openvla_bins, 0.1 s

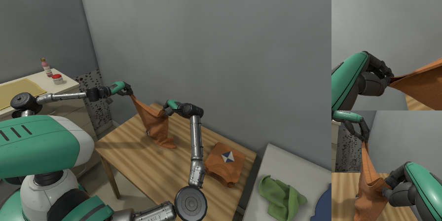R -2 20 832, -41 54 74, -24 -84 48, 0, tips 18 50 121, 21 61 126, 4 54 124, -13 51 122, -28 53 109. L -221 -103 961, 43 31 85, -53 84 -4, 0, tips 15 -51 120, 24 -56 126, 4 -54 125, -12 -49 122, -28 -51 109. Base. Camera 812, 3 -78 -63

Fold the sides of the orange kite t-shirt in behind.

133 122 122 127 127 139 0 128 128 128 128 128 128 128 128 128 128 128 128 128 128 128 133 121 121 129 126 126 0 128 128 128 128 128 128 128 128 128 128 128 128 128 128 128 128 128 128
